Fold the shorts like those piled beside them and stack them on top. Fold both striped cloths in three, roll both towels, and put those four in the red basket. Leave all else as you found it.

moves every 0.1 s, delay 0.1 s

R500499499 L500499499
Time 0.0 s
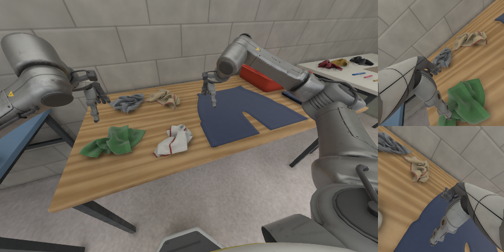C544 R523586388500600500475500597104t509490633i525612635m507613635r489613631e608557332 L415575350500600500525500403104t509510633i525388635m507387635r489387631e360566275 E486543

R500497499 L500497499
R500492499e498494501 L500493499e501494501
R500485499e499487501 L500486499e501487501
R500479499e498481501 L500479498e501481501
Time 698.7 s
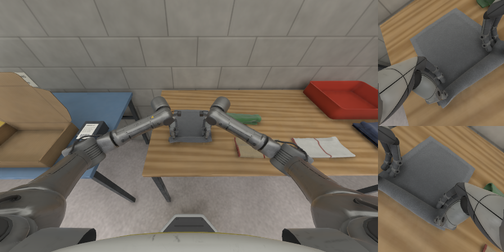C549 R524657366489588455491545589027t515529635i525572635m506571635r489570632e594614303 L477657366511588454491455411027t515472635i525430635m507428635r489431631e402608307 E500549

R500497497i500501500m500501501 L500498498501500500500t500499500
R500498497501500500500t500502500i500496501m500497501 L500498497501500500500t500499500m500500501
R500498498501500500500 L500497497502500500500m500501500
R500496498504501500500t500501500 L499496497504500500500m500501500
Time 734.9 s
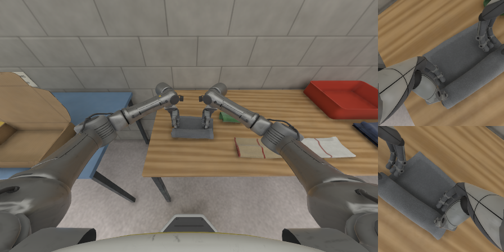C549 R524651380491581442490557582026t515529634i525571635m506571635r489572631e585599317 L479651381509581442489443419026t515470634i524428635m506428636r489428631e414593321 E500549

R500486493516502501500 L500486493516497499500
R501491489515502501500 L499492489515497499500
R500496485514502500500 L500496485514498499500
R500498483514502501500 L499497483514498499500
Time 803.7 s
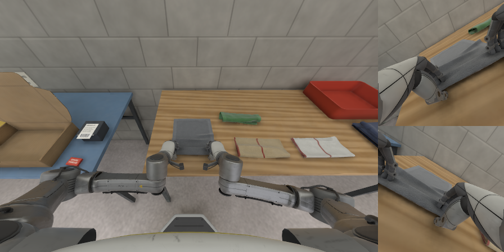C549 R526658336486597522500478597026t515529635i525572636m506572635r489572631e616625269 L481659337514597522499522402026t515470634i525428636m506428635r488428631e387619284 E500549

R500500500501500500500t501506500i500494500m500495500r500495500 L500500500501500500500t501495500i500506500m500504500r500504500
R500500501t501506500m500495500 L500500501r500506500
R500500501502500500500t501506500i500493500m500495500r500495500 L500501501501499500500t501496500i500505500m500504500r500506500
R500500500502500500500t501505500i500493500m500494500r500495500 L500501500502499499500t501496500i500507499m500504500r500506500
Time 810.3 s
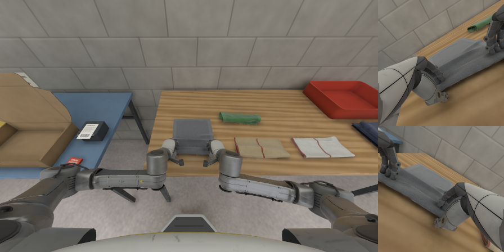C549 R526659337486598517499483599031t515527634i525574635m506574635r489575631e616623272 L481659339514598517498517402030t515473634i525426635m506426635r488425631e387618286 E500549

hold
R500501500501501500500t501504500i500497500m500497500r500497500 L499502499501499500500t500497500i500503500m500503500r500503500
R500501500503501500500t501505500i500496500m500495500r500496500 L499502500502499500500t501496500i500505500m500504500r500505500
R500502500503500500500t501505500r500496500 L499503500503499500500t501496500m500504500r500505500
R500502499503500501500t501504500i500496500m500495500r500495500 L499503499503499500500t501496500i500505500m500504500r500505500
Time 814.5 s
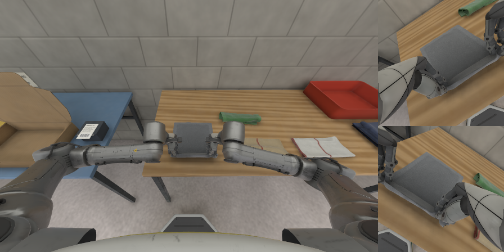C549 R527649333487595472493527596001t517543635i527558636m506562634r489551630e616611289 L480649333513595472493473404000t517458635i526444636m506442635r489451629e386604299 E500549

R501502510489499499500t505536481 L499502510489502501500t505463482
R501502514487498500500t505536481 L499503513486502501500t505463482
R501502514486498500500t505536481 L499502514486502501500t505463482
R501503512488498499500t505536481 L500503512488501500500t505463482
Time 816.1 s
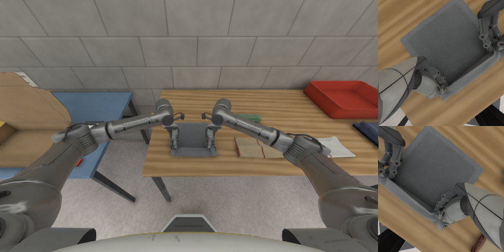C549 R527654346493569428488571569000t517543635i527558636m506561634r489551630e603604307 L480655345507569428487429431000t517458635i526444636m506442634r489451629e399597313 E500549

R502502502t505537481 L499502501499500500500t505463481
Rt505537481r500501500 L498500499t505463481
Rt505537481 Lt505463481
Rt505537481 Lt505463482
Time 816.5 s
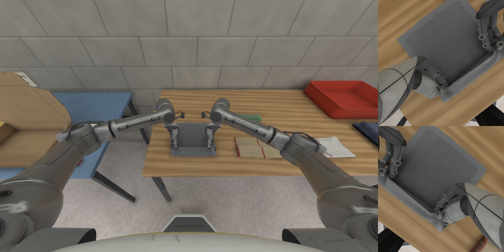C549 R526655346493566425487574566000t517543635i527558636m506561634r489550630e601604308 L481656346507566425487426434000t517458635i526444636m506442634r489451629e401597314 E500549

Rt505537481r500499500 Lt505463482
Rt505536482 Lt505464482
R501499500t503526488i495488494m500496498r500504501 L499499500501500500500t503474488i496514494m500504498r500495501
R501497499502501499500t500504496i497502498m501504500r500515502 L499498499502500500500t500495496i498498498m500494500r499484502
R502497499t498489499i500513500m501510501r500520502e503496501 L498497499t498510500i500486500m500487501r500480502
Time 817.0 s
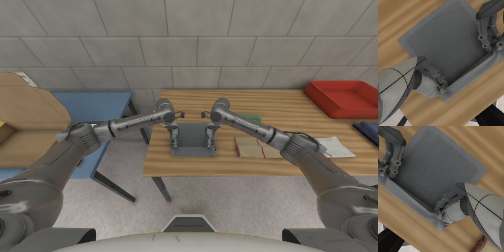C549 R526655347493566426487573567001t517543635i527559636m506562634r489552630e601604308 L481655346507567426487427433000t517458635i527444636m506441635r489449630e401597314 E500549

R502497499502500500500t498486500i499512500m501510502r500513500 L498497499502500501500t498513500i499484500m500487501r500487501
R501497500502500500500t497485501i499511500m500508501r500509500 L499497500503499500500t498515501i498486499m500490501r500491500
R500497499503500500500t499493500i499504500m500503500 L500498499t499506500i499495499m500496500r500495500
R500497499t500499500m499500500 L500498499502500500500t500501500
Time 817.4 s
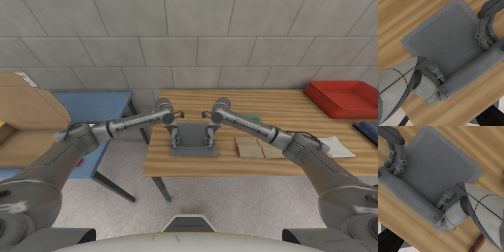C549 R527654347493569428488571569027t515529634i525573635m507572635r489570631e602602308 L480654347507569428487429431028t515471634i525427635m506428635r489430631e399596314 E500549

R500497499502501500500i500499500m500499500 L500497499502500500500i500502500
R500497502504501500500i500499500 L500497501504499500500
R500498503505501500500i500499500 L499498503505499500500m500501500
R500498504506501500500 L499498504506499500500
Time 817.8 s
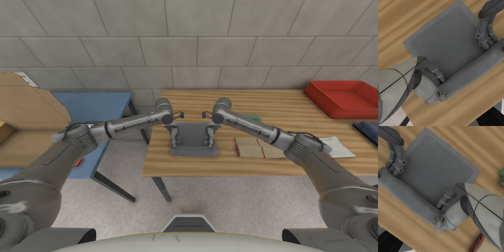C549 R527653347492572431488568572026t515529634i525572635m507572635r489572632e604602307 L480654347508572431488432428027t515471634i525428635m506427635r489428631e398596313 E500549

R500498504507501500500 L500497504507499500500
R500494502511501501500 L500493501511499500500
R500489498514502501500 L500489498514498499500
R501486495516502500500 L499486496516498499500e486498492
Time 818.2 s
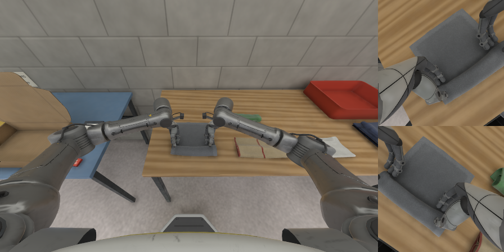C549 R527652349491580441489558580026t515530634i525572635m507572635r489572632e606603305 L480652349509580441489442420026t515471634i524429635m506428635r489428631e396596312 E500549

R500486494517502500500 L500487495517498499500
R500491491517502501500 L500491491517498499500
R500496487516503501500 L500496487516497499500
R500498485516503501500 L499498484516497499500
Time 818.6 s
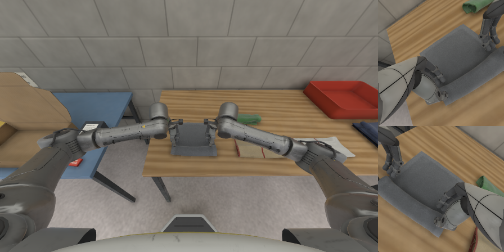C549 R527648348489592462492537592026t515530634i525572635m507572635r489572632e611604300 L480649348512592462491463408026t515471634i524429635m506428635r489428631e390597308 E500549

R500499484516502500500 L499499484517498500500
R500499484517502500500 L500499484517498500500
R500499484517502501500 L500500484516498499500
R500500484517502501500 L500500484516498499500
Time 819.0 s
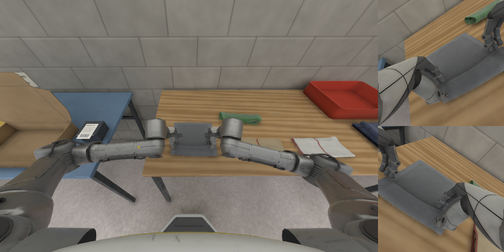C549 R527648343487598485495514599026t515530634i525572635m507572635r489572632e615610291 L480648343513598485494486401026t515471634i524429635m506428635r489428631e387603300 E500549

R500500485515502500500 L500500485515498500500e498516484
R500500490510502500500 L501500490510498500500e500509491
Le500503497
L500501499
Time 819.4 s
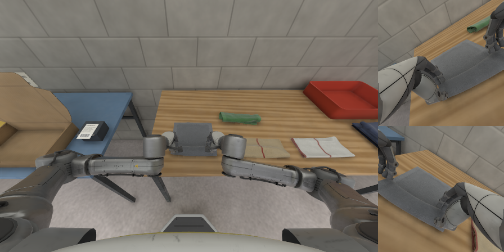C549 R527648339486599504497496600026t515530634i525572635m507572635r489572632e617616282 L480648339514599503497504400026t515471634i524429635m506428635r489428631e386610295 E500549

hold
R499500499t500498500i500502500m500502500r500502500 L500500499501500500500t500502500i500498500m500498500r500498500
R499504494504500500500t500497500i500503500m500503500r500503500 L501504496504500500500t500503500i500497500m500497500r500497500
R498509489508501500500r500503500 L501509493508499500500
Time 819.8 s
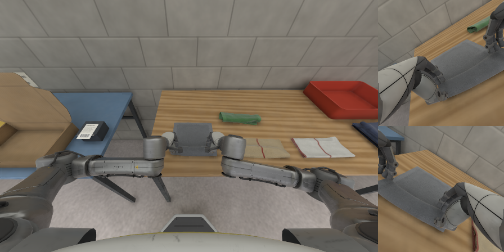C549 R527648339486599504498496600028t515529634i525573635m507573635r489573632e616617282 L480649339514599504497505400028t515472634i524428635m506427635r489427631e386610294 E500549

R499512487510502500500 L501512491510499500500
R499512487510501501500 L500512491509499499500
R499512492e502507486 L500511494506499499500
R499511496502500500500e501503495 L500511497
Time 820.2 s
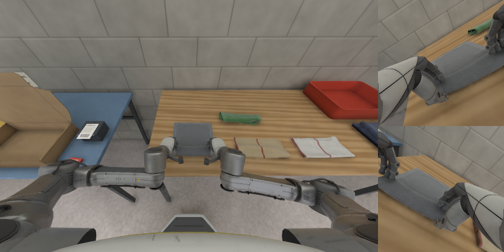C549 R526653335485597517499483598032t515527634i525575635m507575635r489575632e616622274 L480653337514598516499517401032t515474634i524426635m506425635r489425631e386616288 E500549

R500510500 L500510499
R500509499 L500509500
R500507499 L500507499
R500505499 L500505498
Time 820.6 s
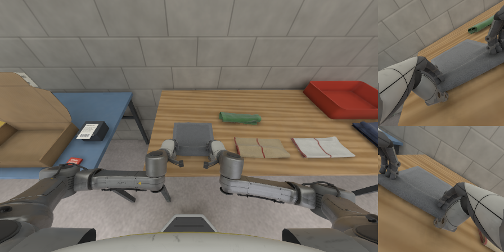C549 R526657335486597517499482598032t515527634i525575635m507575635r489575632e617623271 L481657337514597518499518402032t515474634i524426635m506426635r489425631e386618285 E500549

R500504499 L500504499
R500504499 L500505499
hold
Lm500500501
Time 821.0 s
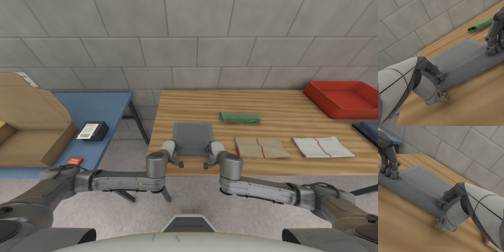C549 R526658335486597518499482598032t515527634i525575635m507575635r489576632e616624271 L481658337515597518499519402032t515474634i525426635m506425635r489425631e386618285 E500549

Li501500501
hold
Rt500502500i500498500m500498500r500498500 Lt500497500i500501500m500501501r500502500
R500502499501500500500t501505500i500495500m500495500r500494500 L500503500500500500500t501495500i500504500m500504501r500505500
R500502500502501500500t501505500 L500503500501500500500t501495500i500506500
R500502499502501500500t501504500i500494500m500495500r500494500 L500504499502500500500t501495500i500506500m500505500r500505500e500500500
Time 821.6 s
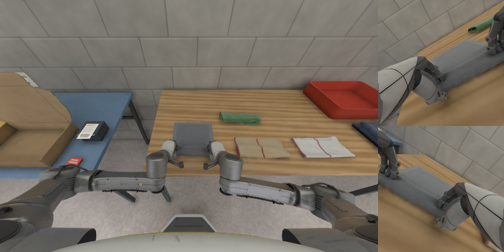C549 R526658336486597520499480598027t515530634i525573636m507573635r489573632e616624270 L481658337515597520499520402027t515470634i525428636m507427635r489427631e386619285 E500549

R500502499502501500500t501504500i500494500m500495500r500494500 L500504499502500500500t501496500i500507499m500505500r500505500
R500502499503500500500i500494500m500495500r500494500 L500503499502499500500t501496500i500508499m500501500r500505500
R500502499503500501500t501503500i500493499m500495500r500494499 L500503499502499500500t501496500m500499500r500506500
R500502499503500501500t501503500i500493499m500495500r500494499 L500503499502500500500t501496500i500506499r500506500
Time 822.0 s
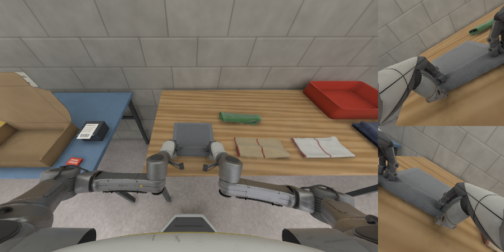C549 R526658336486596524500476597017t516534634i525567636m507569636r489567632e616625269 L481658338514596524500524403017t516465634i525433636m507430635r489432632e386619284 E500549

R501502499502501500500t501503501i499493500m500494500r500494500 L499503499503500500500t501496500i499507499r500507499
R500502499502501500500t501504500i499494500m500494500 L499503499503499500500t501496500r500507499
R500502499502501500500t501505500i499493500m499494500r500495500 L500503499502499500500t501495500i499501499r500507499
R500502499502500500500t501506499i500492499m499494499r500493499 Lt501495500r500507499
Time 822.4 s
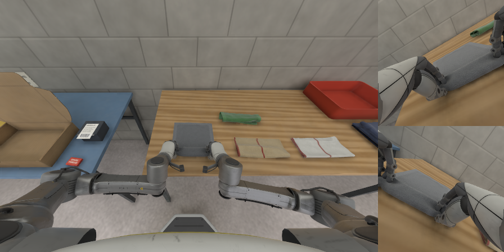C549 R526658336486595528501472596009t516537635i525561636m507564636r489561632e616626267 L481658338514595529501529404013t516462635i525436636m507430634r489437632e387620283 E500549

Ri500491498m500493499 L499503499500500500500t501494499r500507499
Rt501506500i500492498m500493499r500494500 Lt501493499i500501500r500502499
R501502500m500494500r500495500 Li500501500
Rt500502499i499498499m500494499 Lt501494500
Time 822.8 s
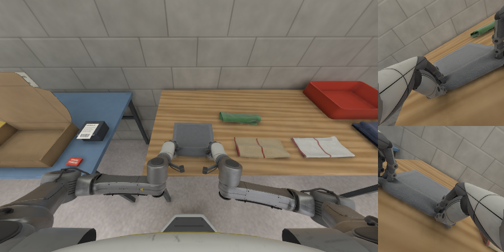C549 R526658336486594530501470595002t516539635i526555636m507558636r489554632e616626267 L481658338514594530500530405011t517459635i525434636m507430634r489439632e387620283 E500549

Rm500493499 Lt501493498i499505499m500500501r500499499
Rt502519494i497490496m499495497 Lt502479492i498513496m500505499r500500499
Rt504533488i496485493m499492495 Lt504467484i497521492m500509497r500504498
Rt506542481i494480490m499490493 Lt504466482i497522491m499511497
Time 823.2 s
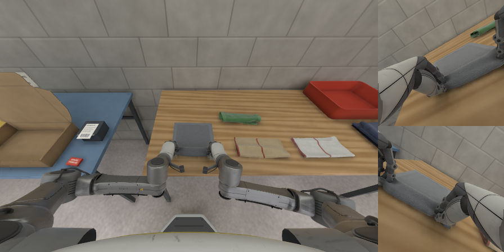C549 R526658337486594530501470595000t516538635i525552635m506555636r489552632e616626267 L481658338514594529500530405006t518454634i525435636m507430635r489438631e387620283 E500549

Rt506541481 Lt504468483
Rt505540480m499491495 Lt504469483m500507498r500503499
Rt505540481 L499503500t504469483m500506498r500503499
R500501500499500500500t505539481 L499502500499500500500t504469483i497522491
R501498501495500500500t505539481 L499500502495501500500t504469483
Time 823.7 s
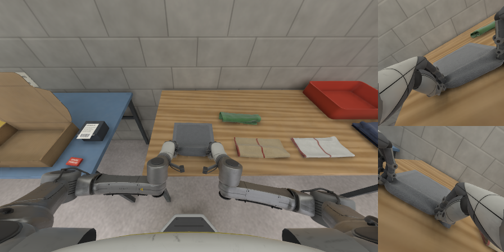C549 R526658337486594529501470596000t517541635i525553635m506554635r489552632e616626267 L481658338514594529500530405001t518452633i525435636m507434633r489440630e387620283 E500549

R501495503491499500500t505539481e502491516 L499497504491501500500t504470483
R501493504490499499500t505539481e503488520 L499495505489501501500t504470484
R501491503490498499500t505539481 L498493505489501501500t504470484
R501491502490498499500t505538481 L498492504489501501500t503470484
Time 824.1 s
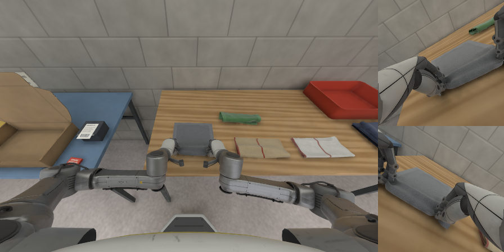C549 R526657337486597518500482598000t517542635i525553635m506554635r489551631e616623271 L481657339515597518499518402000t518451633i527436636m506435633r489442630e386618286 E500549

R500491502489498500500t505538481 L499492504489501500500t504470484r500501500
R500492505488499500500t504532483 L500493504488502500500t503470484e499483518
R500493506486498499500t504531483 L499494506487502501500t503470484r500501500
R500494507486498499500t504531483 L499495506486502501500t503470484r500502500
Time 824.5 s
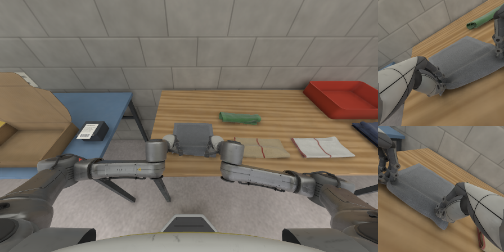C549 R527654338486599502497498600000t518548634i526553636m506551633r489551631e617619279 L480655340514599501497502400000t519450633i528436636m506435634r489443630e386612292 E500549

R500494507486498499500t504531483 L499495506486502501500t503470484m500506498r500501500
R501494506486498499500t500508498i498495498m500501501r500504500 L500494505485502501500t503470484
R500494506485498500500t500508497 L500494505485502500500t504470484r500498501
R500495506485498500500t500507498i498496498e497482523 L500495505486502500500t504470483i494522491r500499500
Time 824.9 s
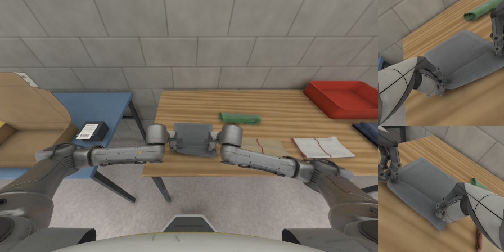C549 R527652340487597481494519598000t518547634i526555636m506552634r489553631e616613288 L480653342513597480494481402000t519450633i528436636m507435634r489444630e387605299 E500549

R500495506487498500500t501505498i498496498m500501500 L500496505487502501500t504470483
R500495504492499499500t501504498i498497498 L500496503492502500500t504470483
Rt500500499i499498499 L500497500497501500500t504470483r500502499
Lt504470483
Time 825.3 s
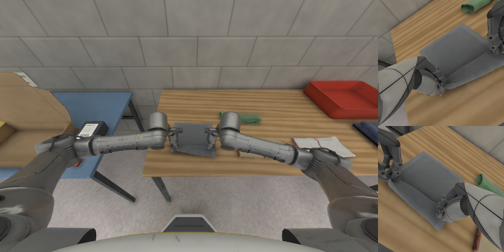C549 R527650341488593466492534594000t518547634i525556636m506553634r489555631e614607295 L480651343512593466491466406000t519450633i527436636m507435634r489443630e388600304 E500549

Rt500501499 Lt504470483
Lt504470483
L500500500t504470483
Lt504470483
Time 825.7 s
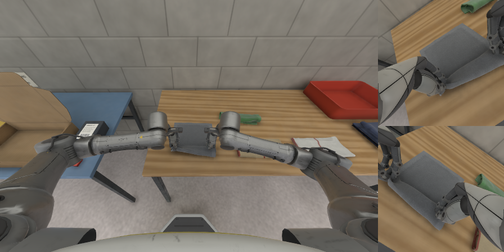C549 R527650342488593466493534594000t518546633i526556636m506553634r489555631e614607295 L480651343512593466492466406000t519450633i527436636m507435634r489445629e388600304 E500549

L500500500t504470483
Lt504470483
Ri500499499 Lt504470483
L500499499t504470483
Rt500501499i500499500 Lt504470483
R500500497503500500500t500499500i500501501m501503501r500502500 Lt504470483
R499500494508501501500t498489501i501509502m501512502r499509500 Lt504470483
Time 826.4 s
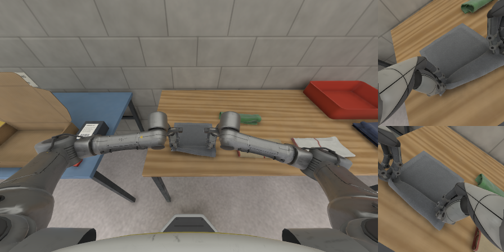C549 R527650341488593466493534594000t518546633i526556635m506553634r489555631e614607295 L480651343512593466492466406000t519450633i527436636m507435634r489445629e388600304 E500549

R499500492512502501500t497479501i501519501m500518502r499520500 Lt504470483
R499500491514502501500t496478500i500518500m500518500r500517500 Lt504470483
R499501490515502500500i499517500m500514500r500510500 Lt504470483
R499502491514502500500t499494500i499507499m500509500r500507500 Lt504470483
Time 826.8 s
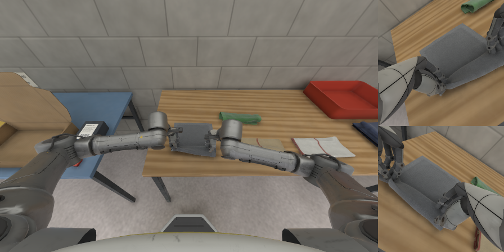C549 R526650340487597480494519598026t515528634i527572637m506569636r488572631e616610290 L480651343512593466492466406000t519450633i527436636m507435634r489445629e388600304 E500549

R499502491514502500500 Lt504470483
R500503491514502501500i499499499 Lt504470483
R500504491514502501500 Lt504470483
R500505491514502500500t500501500 Lt504470483
